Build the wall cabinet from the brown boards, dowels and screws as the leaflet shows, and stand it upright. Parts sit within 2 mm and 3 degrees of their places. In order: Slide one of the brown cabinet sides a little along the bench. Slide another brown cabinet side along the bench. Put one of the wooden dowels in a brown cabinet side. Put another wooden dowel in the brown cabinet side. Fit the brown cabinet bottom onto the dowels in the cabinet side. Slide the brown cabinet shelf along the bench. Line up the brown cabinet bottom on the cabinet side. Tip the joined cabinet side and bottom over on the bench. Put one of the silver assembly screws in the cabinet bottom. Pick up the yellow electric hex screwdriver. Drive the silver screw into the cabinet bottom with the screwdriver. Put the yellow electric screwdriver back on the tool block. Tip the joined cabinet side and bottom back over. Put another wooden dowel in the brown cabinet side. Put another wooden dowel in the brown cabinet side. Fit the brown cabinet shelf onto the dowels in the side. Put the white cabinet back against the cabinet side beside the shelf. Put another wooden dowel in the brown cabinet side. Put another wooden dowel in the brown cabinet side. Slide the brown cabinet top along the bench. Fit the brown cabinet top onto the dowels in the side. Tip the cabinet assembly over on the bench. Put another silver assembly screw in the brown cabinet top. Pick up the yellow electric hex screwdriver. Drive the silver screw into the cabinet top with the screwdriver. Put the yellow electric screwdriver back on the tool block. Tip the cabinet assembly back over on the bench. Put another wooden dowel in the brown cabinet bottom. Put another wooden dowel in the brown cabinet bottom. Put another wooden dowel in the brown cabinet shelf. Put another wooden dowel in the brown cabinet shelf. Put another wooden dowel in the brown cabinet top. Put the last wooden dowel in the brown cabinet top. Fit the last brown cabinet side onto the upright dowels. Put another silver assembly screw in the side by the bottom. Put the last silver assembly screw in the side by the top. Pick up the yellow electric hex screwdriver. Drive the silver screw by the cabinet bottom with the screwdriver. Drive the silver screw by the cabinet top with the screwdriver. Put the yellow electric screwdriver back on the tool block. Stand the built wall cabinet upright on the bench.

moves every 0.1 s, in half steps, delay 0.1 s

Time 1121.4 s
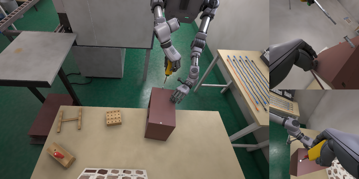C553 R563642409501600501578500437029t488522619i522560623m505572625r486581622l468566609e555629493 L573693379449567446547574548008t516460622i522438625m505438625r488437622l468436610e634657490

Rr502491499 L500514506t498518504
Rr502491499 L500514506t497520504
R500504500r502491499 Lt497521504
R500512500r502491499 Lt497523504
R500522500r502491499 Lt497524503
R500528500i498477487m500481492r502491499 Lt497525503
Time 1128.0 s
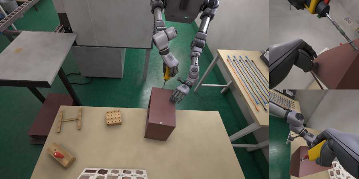C553 R563654410501600500579499438029t488521619i522559622m505571625r486580622l468566609e556637495 L572692379448566446546575548014t515467624i522438625m505438625r488437622l468436610e634657490

Rr502491499
Rr502491499
Rr502491499
Rr502491499 Lt495529502
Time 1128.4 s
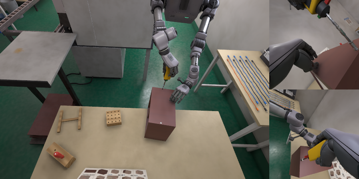C553 R564654410501600500579499438029t488521619i522559622m505571625r486580622l468566609e556637495 L572692379448566446546575548014t515467624i522438625m505438625r488437622l468436610e634657490

Rr502491499
Rr502491499
Rr502491499
Rr502491499
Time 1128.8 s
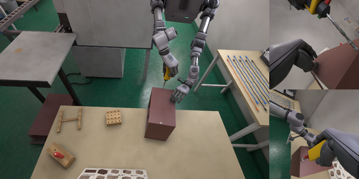C553 R564655410501600500579499438029t488521619i522559622m505571625r486580622l468566609e556637495 L572692379448566446546575548014t515467624i522438625m505438625r488437622l468436610e634657490

Rr502491499
Rr502491499
Rr502491499
Rr502491499
